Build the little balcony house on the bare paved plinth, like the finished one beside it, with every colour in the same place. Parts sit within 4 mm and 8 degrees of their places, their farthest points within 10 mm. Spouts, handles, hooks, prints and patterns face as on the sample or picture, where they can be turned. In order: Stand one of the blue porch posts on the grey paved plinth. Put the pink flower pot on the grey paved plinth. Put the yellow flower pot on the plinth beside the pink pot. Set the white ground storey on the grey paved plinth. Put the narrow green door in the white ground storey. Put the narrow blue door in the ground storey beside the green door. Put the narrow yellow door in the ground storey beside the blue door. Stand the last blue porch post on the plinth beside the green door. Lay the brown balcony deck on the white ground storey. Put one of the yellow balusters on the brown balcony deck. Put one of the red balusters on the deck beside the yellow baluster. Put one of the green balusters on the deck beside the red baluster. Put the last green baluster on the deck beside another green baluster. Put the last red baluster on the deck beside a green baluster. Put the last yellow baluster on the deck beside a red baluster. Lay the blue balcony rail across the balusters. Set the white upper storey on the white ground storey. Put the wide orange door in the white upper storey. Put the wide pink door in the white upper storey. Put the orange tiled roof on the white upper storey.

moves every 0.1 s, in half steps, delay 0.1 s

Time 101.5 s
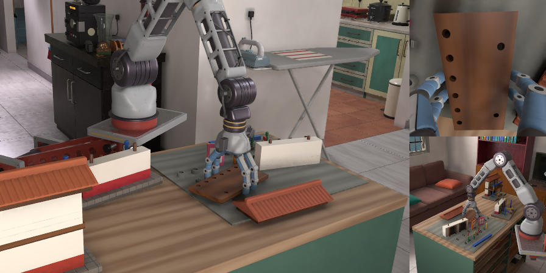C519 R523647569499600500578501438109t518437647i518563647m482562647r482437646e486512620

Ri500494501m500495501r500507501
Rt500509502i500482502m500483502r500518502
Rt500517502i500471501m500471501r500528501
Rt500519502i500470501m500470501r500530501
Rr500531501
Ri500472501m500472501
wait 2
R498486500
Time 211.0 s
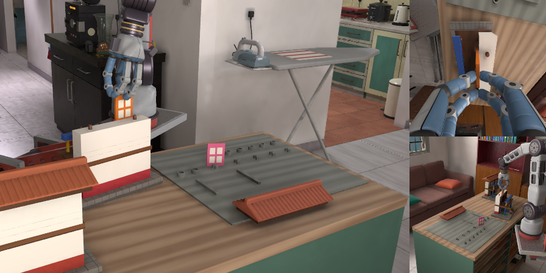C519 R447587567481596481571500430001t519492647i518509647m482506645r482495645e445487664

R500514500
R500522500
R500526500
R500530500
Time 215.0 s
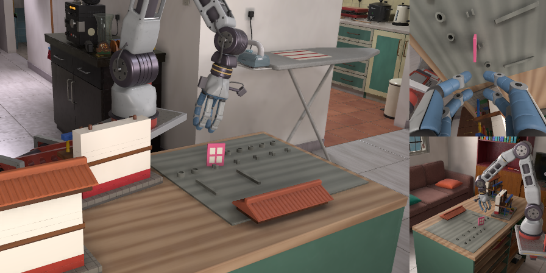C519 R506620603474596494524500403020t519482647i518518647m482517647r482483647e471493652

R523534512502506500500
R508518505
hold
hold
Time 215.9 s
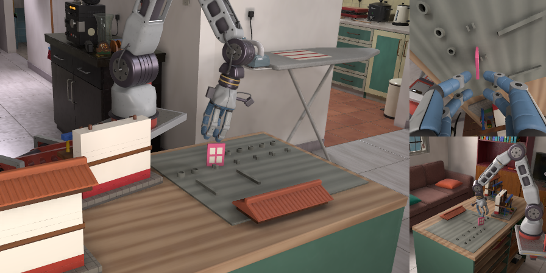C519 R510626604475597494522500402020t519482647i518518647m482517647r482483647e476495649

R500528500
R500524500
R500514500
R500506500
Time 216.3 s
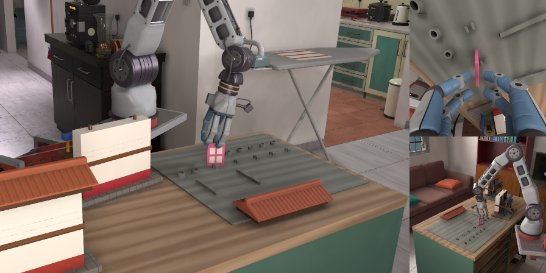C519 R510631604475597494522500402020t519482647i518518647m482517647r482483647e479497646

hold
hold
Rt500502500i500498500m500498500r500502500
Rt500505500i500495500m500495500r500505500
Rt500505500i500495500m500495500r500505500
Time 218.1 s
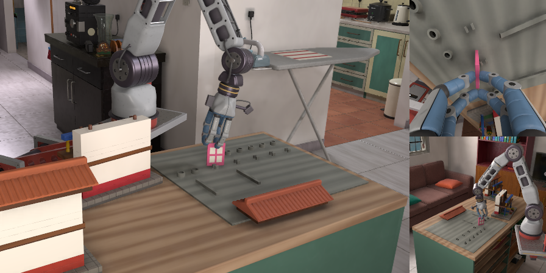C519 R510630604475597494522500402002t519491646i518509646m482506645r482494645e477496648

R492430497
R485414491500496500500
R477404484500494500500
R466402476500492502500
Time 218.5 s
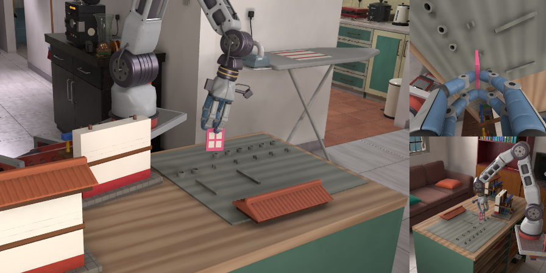C519 R507614603476597493524499403002t519491646i518509646m482506645r482494645e467491655

R456406471500492502500
R443416464500490502500
R435424457500488500500
R428436451500484500500
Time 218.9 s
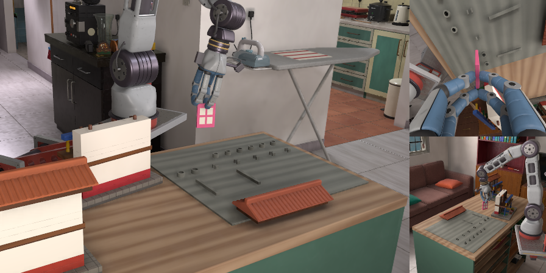C519 R499597597476597492529499404002t519491646i518509646m482506645r482494645e457488661

R422446447498484502500
R418456444498484502500
R416462442498482502500
R414464442498482500500
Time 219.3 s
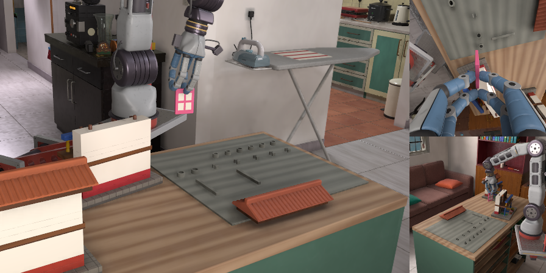C519 R481585585477597489541499409002t519491646i518509646m482506645r482494645e448487666

R414464442498482500500
R414464442500482502500
R416464442500482502500
R414466442498482502500
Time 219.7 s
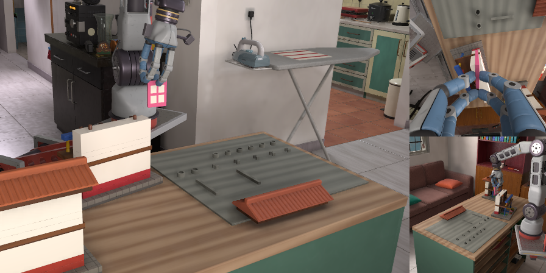C519 R463577573479597486553499415002t519491646i518509646m482506645r482494645e446486666

R414468442498482500500
R411476440498482500500
R411484440498482502500
R418502444498482502500
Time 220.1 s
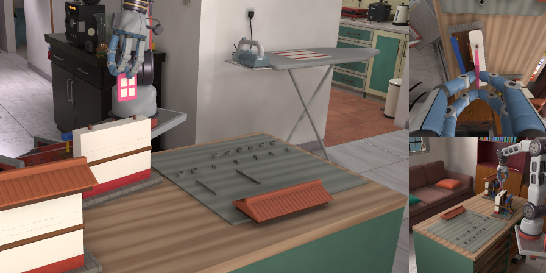C519 R445571560481597483563498422002t519491646i518509646m482506645r482494645e445487662

R428522451498484502500
R447542464498490500500
R466552476500494500500
R481548489500496500500
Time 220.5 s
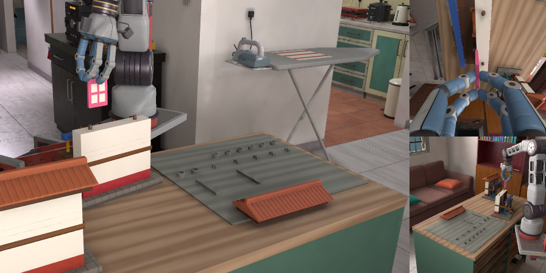C519 R431577551483597480570498429002t519491646i518509646m482506645r482494645e443488654

R492538497
R498520500
hold
hold
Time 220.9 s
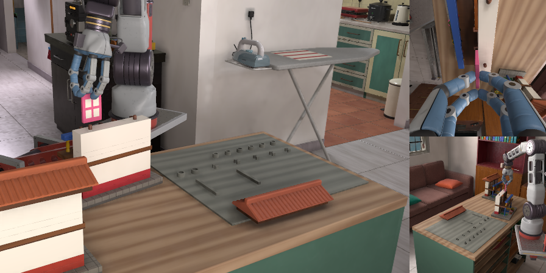C519 R430584550483597480571498430002t519491646i518509646m482506645r482494645e443489652

R500504500500502502500
R500508500500504502500
R500512500
R500514500
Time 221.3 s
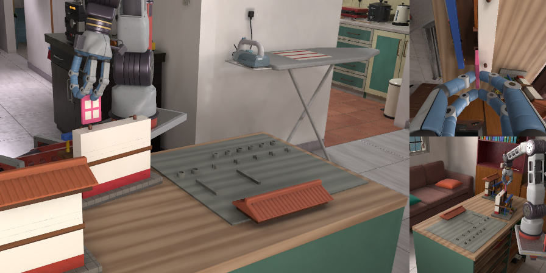C519 R430585550482596480570498429002t519491646i518509646m482506645r482494645e443489651

R500514500
R500514500
hold
hold
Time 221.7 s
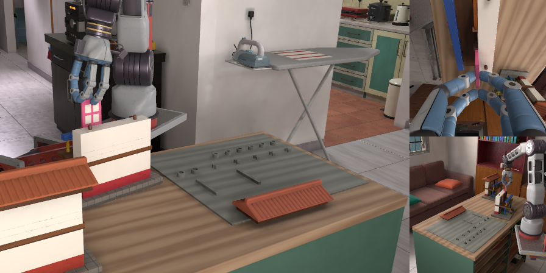C519 R430587550482596480570498429002t519491646i518509646m482506645r482494645e443489650

hold
hold
hold
hold
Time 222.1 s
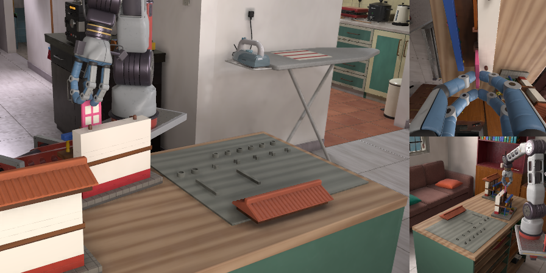C519 R430587550482596480570498429002t519491646i518509646m482506645r482494645e443489650

hold
R500508500
R502516500
R502522500
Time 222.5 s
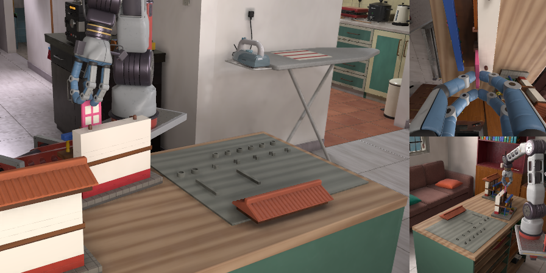C519 R430588550482596480570498429002t519491646i518509646m482506645r482494645e443489649

R500524500
R500528500
R500530500
R500528500
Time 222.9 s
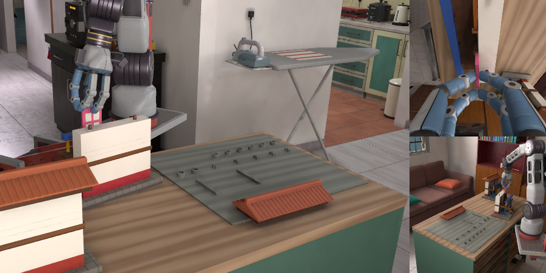C519 R430594550482596480570498429002t519491646i518509646m482506645r482494645e443490647

R500526500
R500524500
R500520500
hold
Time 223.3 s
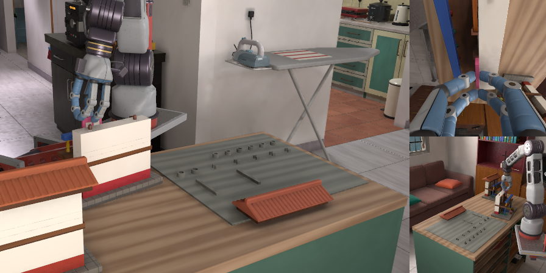C519 R430599550482596480570498429002t519491646i518509646m482506645r482494645e443491645

R500504500
hold
hold
R500498500t500507497i500490495m500492496r500508496
Rt500502499i500496499m500497499r500503499
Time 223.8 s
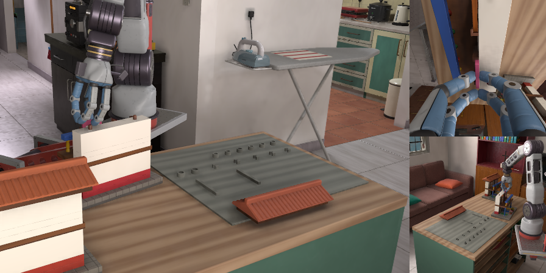C519 R430600550482596480570498429002t519491646i518509646m482506645r482494645e443491644

R500498500t500499500i500501500m500501500r500499500
R500498500
Rt500499500i500501500m500501500r500499500
R500498500
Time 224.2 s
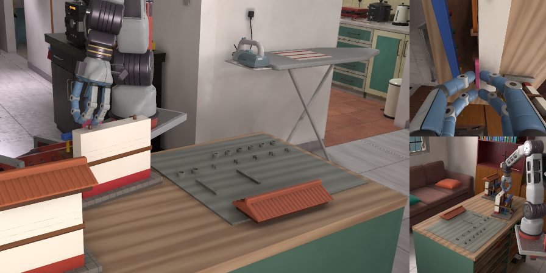C519 R430600550482596480570498429005t519489647i518511647m482507646r482493646e443491645

R500490500t500497500i500503500m500503500r500497500
R502480500t500494500i500507500m500508500r500492500
R504476500t500491500i500510500m500512501r500488501
R510478499t500492500i500509500m500511501r500489501
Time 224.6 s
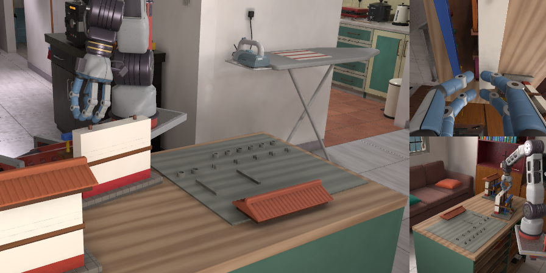C519 R430596550482596480570498429017t519483647i518516647m482514646r482486646e443490646

R526482500502502498500
R546486499m500504500
R572496495504504498500r500498500
R594504493504504496500
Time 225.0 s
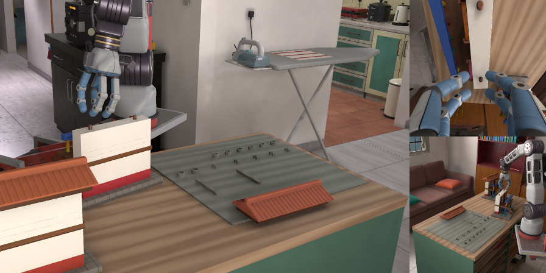C519 R439593550483597482569498427028t519478647i518522647m482521647r482479647e445490646

R606516494506504496500
R608518496504506496500
R608526494506506494500
R606524494506504494500
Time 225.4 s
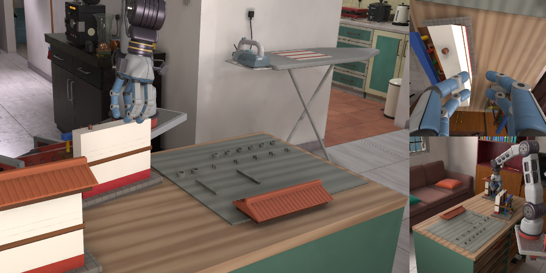C519 R459597549484598485566499425028t519478647i518522647m482522647r482478647e450492642

R606528492506504494500
R608526494504506494500
R608528494504506494500
R608526494504504494500
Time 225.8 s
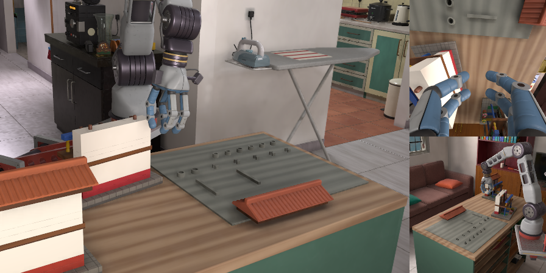C519 R484603548488599489563499422028t519478647i518522647m482522647r482478647e460497633

R608526494506504494500
R606526494506504494500
R606528494504506494500
R606528494504506494500
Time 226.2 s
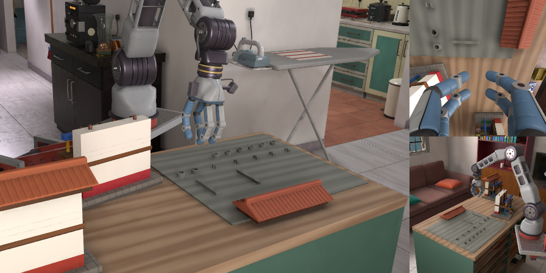C519 R503608547491599493561500420028t519478647i518522647m482522647r482478647e468501627

R608528494504506494500
R608528494504504494500
R608528494504504494500
R606530492504504494500
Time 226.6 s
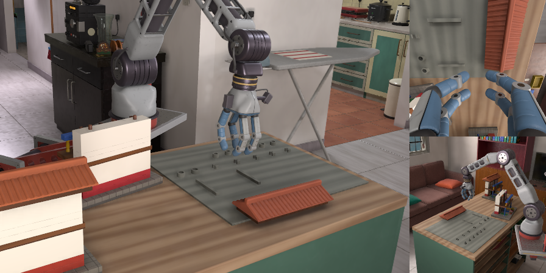C519 R526614546494600496557500418028t519478647i518522647m482522647r482478647e480509621

R604536493504504494500
R600542495504506494500
R590550496504506496500
R576552495504504496500
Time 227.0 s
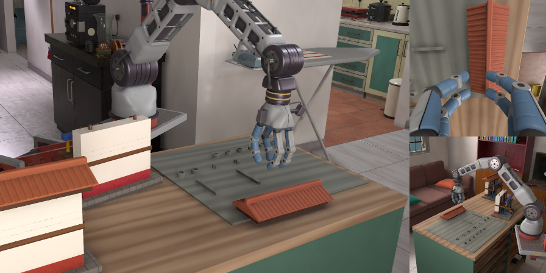C519 R549623545498600499554501416028t519478647i518522647m482522647r482478647e495524613

R550550496
R524540498
R508522499
R502508500
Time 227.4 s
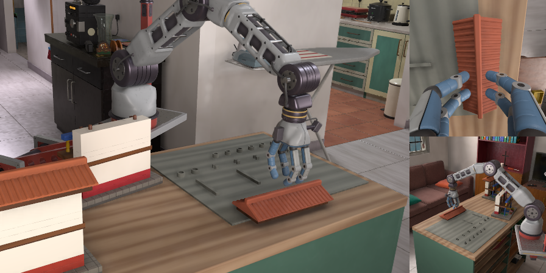C519 R556631544499600500553501415028t519478647i518522647m482522647r482478647e500531610

R500500500500500498500
hold
hold
R498506498
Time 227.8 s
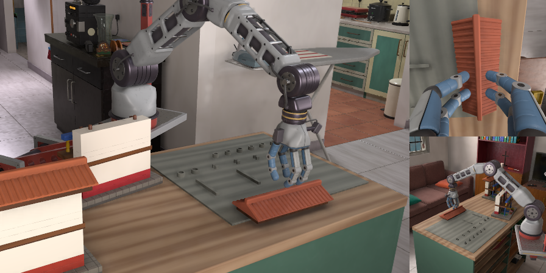C519 R556631544500600500553501415028t519478647i518522647m482522647r482478647e500531610

R496514494498498500500
R496522496
R498526498
R500528500
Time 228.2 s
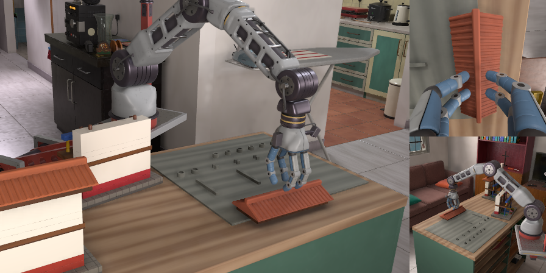C519 R556635543500600500554500416028t519478647i518522647m482522647r482478647e500532609

R500526500
R500516500
hold
hold
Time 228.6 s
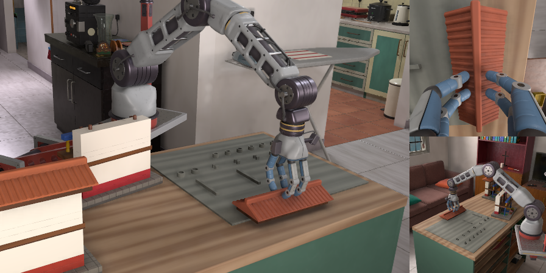C519 R556639543500600500554500416028t519478647i518522647m482522647r482478647e501533609

hold
Rt500503500i500496500m500497500r500504500
Rt500505500i500494500m500495500r500505500
Rt500505500r500505500
Rt500505500i500494500m500495500r500505500
Rt500505500i500494500m500495500r500505500
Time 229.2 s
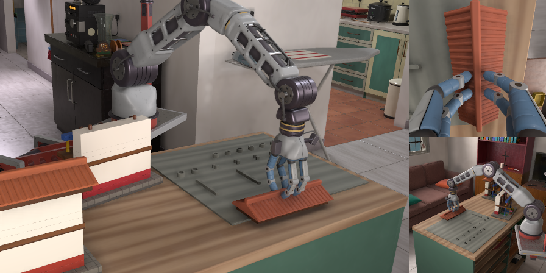C519 R556639543500600500554500416018t519483647i518517647m482518647r482483647e501533609

Rt500505500i500494500m500495500r500505500
Rt500505500i500494500m500495500r500505500
Rt500499500i500499499m500495500r500501500
Rt500505498i500491496m500493497r500508497
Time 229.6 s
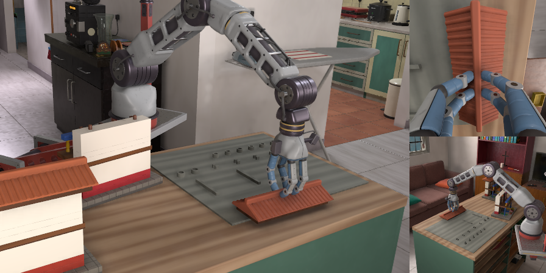C519 R556639543500600500554500416011t519486647i518513648m482513647r482486648e501533609

Rt500513494i500480490m500483492r500519491
Rt500521490i500471485m500474486r500528485
Rt500521489i500470483m500473484r500530483
Ri500471484m500473485r500529484
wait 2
R498484500
R494470500
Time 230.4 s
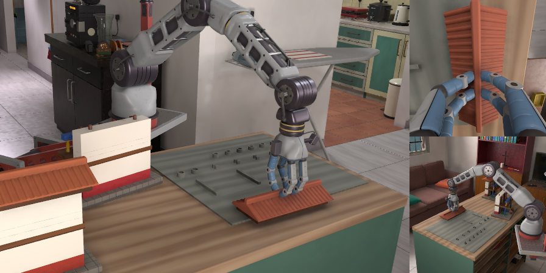C519 R556639543500600500554500416007t519488646i518511647m482511646r482488646e501533609

R480456501
R460450505500498500500
R434444509500496500500
R418440510500496500500
